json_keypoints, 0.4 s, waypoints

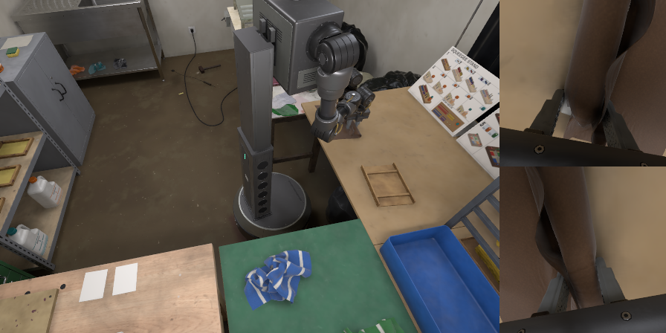R 419 -86 857, 2 8 -100, 96 -28 0, 33. L 460 51 859, 0 0 -100, -96 30 0, 49. Base. Camera -466 -911 1864, 21 60 -77, 93 -37 -4
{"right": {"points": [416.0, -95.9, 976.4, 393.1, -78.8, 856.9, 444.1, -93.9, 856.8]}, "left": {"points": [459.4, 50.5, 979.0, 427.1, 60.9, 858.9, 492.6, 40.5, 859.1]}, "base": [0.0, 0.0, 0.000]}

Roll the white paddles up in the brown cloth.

{"right": {"points": [416.2, -96.1, 976.4, 395.6, -79.6, 856.9, 441.9, -93.3, 856.8]}, "left": {"points": [459.7, 50.5, 979.8, 428.6, 60.5, 859.7, 491.7, 40.9, 859.9]}, "base": [0.2, 0.0, 0.000]}
